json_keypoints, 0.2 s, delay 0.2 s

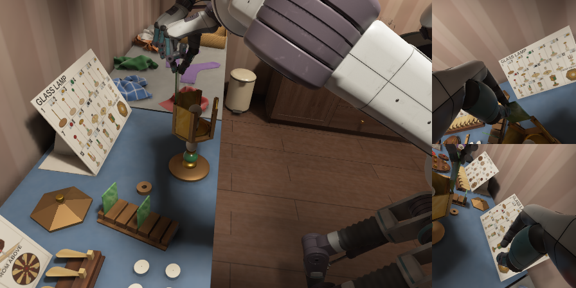R 801 -439 1069, 7 7 -100, 66 75 10, 3, tips 21 41 153, 24 75 155, 9 54 93. L 723 -189 1132, 8 2 -100, -97 -25 -8, 0, tips 21 -48 153, 25 -66 155, 9 -55 79. Base. Camera 618 588 1481, -4 -79 -61, -99 -6 14
{"right": {"points": [793.3, -447.1, 1188.4, 793.8, -447.2, 1067.8, 809.0, -429.9, 1070.1], "thumb": [20.9, 41.1, 153.0], "index": [23.8, 75.4, 155.0], "middle": [8.7, 54.0, 92.7]}, "left": {"points": [712.9, -191.2, 1252.1, 712.9, -191.4, 1131.7, 732.2, -186.5, 1133.3], "thumb": [21.4, -47.6, 152.9], "index": [24.9, -66.0, 155.0], "middle": [8.9, -55.2, 78.7]}, "base": [0.0, 0.0, 0.000]}

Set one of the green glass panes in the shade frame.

{"right": {"points": [792.8, -446.9, 1188.8, 793.2, -447.2, 1068.3, 808.8, -429.5, 1070.6], "thumb": [20.9, 40.9, 153.0], "index": [23.5, 75.8, 155.1], "middle": [8.7, 54.0, 92.8]}, "left": {"points": [712.8, -191.0, 1244.2, 713.0, -191.3, 1123.8, 732.3, -186.4, 1125.4], "thumb": [23.6, -61.0, 148.7], "index": [27.6, -52.9, 149.6], "middle": [8.9, -55.7, 78.8]}, "base": [-0.2, 0.1, 0.000]}
